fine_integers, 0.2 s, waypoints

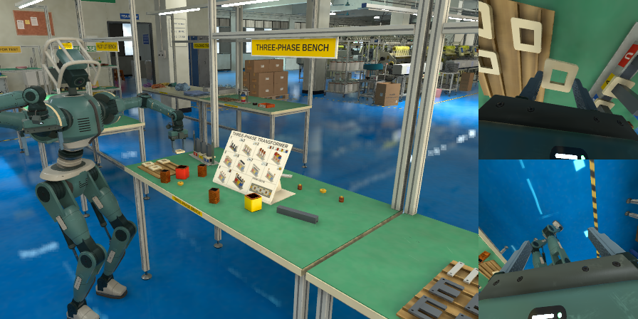R 247 -419 1124, 0 1 -100, -57 -82 -1, 110. L 357 451 894, 0 -1 -100, 55 84 0, 58. Base. Camera 1385 -1452 1506, -30 90 -30, 95 32 0
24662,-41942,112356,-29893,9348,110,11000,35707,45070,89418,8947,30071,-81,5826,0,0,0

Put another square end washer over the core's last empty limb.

24668,-41947,112358,-29895,9350,108,11000,36994,49920,91859,9379,29992,70,5235,2,-19,1
